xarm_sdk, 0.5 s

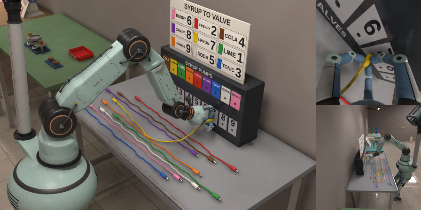R 651 -115 70, 83 -4 -55, 24 -87 43, 17, tips 0 -19 132, 12 7 132, -15 8 132. Base. Camera -477 -1204 1101, 52 68 -52, 79 -61 0
arm.set_servo_cartesian([650.9, -115.4, 70.1, 142.4, -45.6, 44.3])
arm.set_gripper_position(101)
arm.move_thumb(0.0, -18.7, 132.3)
arm.move_index(11.7, 6.8, 131.9)
arm.move_middle(-14.9, 8.4, 132.4)
base.move(0.0, 0.0, 0.0)

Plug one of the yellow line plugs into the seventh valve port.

arm.set_servo_cartesian([648.9, -115.4, 66.2, 121.7, -55.3, 62.3])
arm.set_gripper_position(179)
arm.move_thumb(0.0, -23.1, 132.5)
arm.move_index(19.7, 11.5, 132.9)
arm.move_middle(-19.7, 11.5, 132.3)
